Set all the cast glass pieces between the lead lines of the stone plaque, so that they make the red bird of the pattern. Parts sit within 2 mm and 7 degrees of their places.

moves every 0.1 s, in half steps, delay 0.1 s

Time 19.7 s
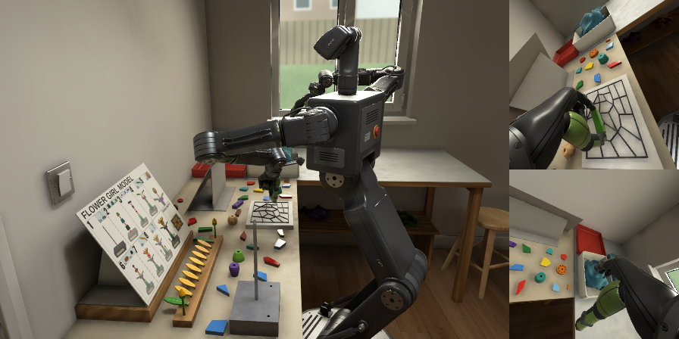C518 R554583683500600499418501557096t515488623i521606624m504606625r487607622l472604602e651534662 L517645592500600499518499402030t515485624i515424626m506456567r490459560l479460554e463573522

L547548533502528499500e520528551
L523536517502514499500
L506522503
L499510498
hold
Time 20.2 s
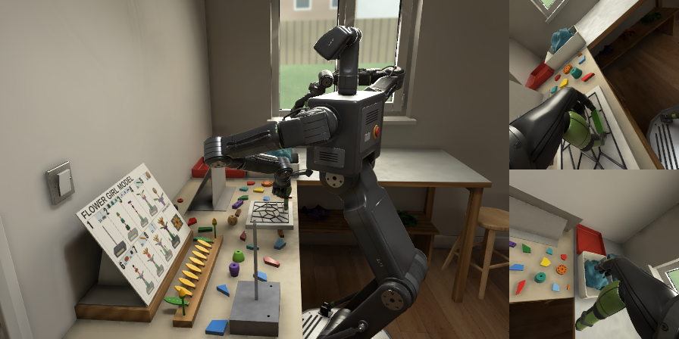C518 R554583683500600499418501557096t515488623i521606624m504606625r487607622l472604602e651534662 L528656600500600499495499400030t515485624i515424626m506456567r490459560l479460554e467581535

hold
hold
hold
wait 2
L502500499
L503504501
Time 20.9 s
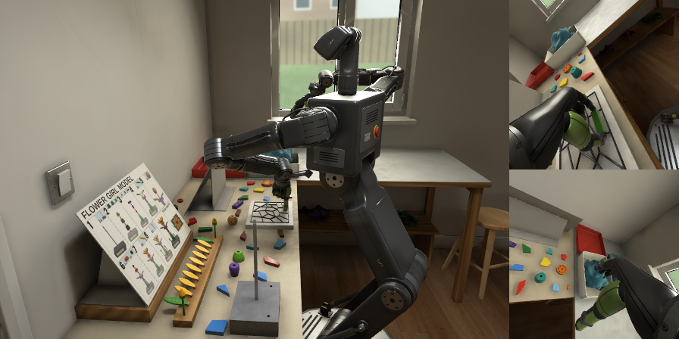C518 R554583683500600499418501557096t515488623i521606624m504606625r487607622l472604602e651534662 L528657600500600500496500400030t515485624i515424626m506456567r490459560l479460554e467581534

L501506502
L500506500
L502506499
Lt500496500i500505499
L501502497t500499500i500502500
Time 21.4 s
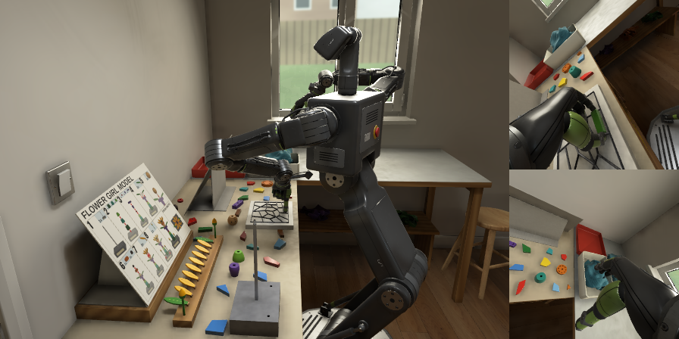C518 R554583683500600499418501557096t515488623i521606624m504606625r487607622l472604602e651534662 L528659601500600500496500400030t515485624i515424626m506456567r490459560l479460554e468582535

Lt500501500i500499500
Lt500503500i500496500
Lt500503500i500496500
Li500496500
Lt500501500m500500504r500500502l500500502
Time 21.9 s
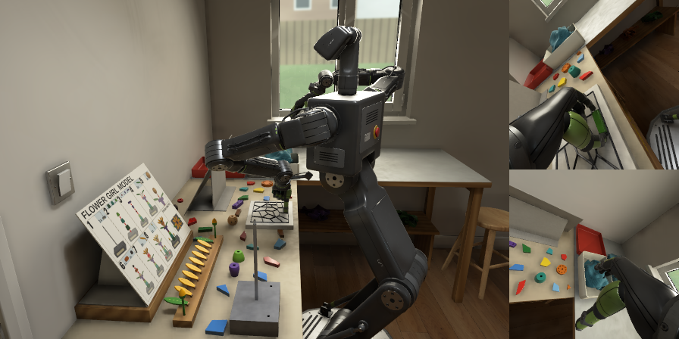C518 R554583683500600499418501557096t515488623i521606624m504606625r487607622l472604602e651534662 L528659601500600500496500400035t515488624i515420626m506456567r490459560l479460554e468583535

Lt500499500i500499500m500500506r500502503
Lt500499500m500500506r500502503
Lr500501503l500500502
Lm500500502
Lr500500502l500500502
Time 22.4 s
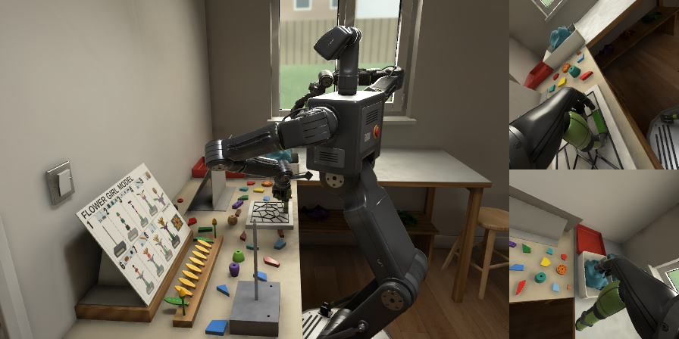C518 R554583683500600499418501557096t515488623i521606624m504606625r487607622l472604602e651534662 L528659601500600500496500400036t515488624i515418626m506457573r491461564l478460557e468583535

hold
L501496497t500494500i500506500r500499502l501501502
L501488497t500488500i500512500
L499478498t500488500i500512500l500501501
L492468498502492499500t500499500i500502500r500500499
L481462499502482499500t501495499i501506499m500500497r500500497l500500498e492480493
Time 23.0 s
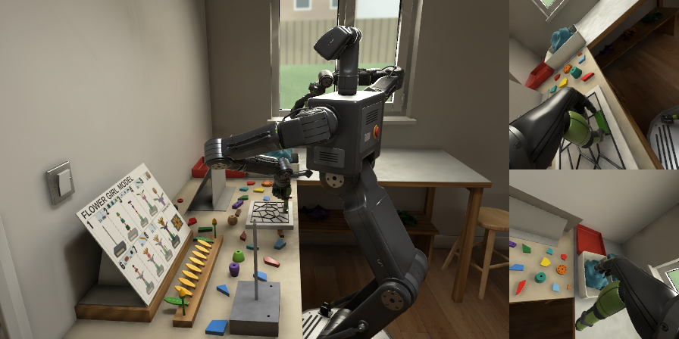C518 R554583683500600499418501557096t515488623i521606624m504606625r487607622l472604602e651534662 L528656601500600500496500400019t515477624i515429626m506457574r491460566l479461560e467582535

L459472501500464500500t501495499i501506499l501500497e493490488
L438486501498446501500t500497500i500503500m500500501r499500501l500500501e495508480
L422496501500436500500t500499500i500502500m500500502r499500502l500500501e499516478
L416498502500434500500t499503501i499499500m500500502l500500502
L414498503500432500500t500500501
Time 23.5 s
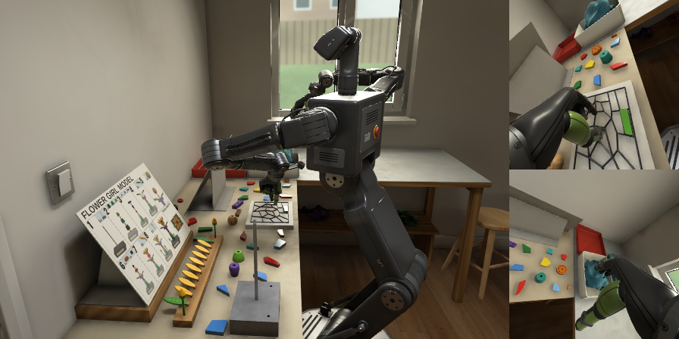C518 R554583683500600499418501557096t515488623i521606624m504606625r487607622l472604602e651534662 L513651602501600500539500408014t515474624i516433625m506457573r490460566l479461559e466581530

L415498500498432501500
L415498500498432501500t500499500i500499500e504508502
L416500502501432502500e505508509
L417502504501434502500e507512512
L422506501498436501500e509516516
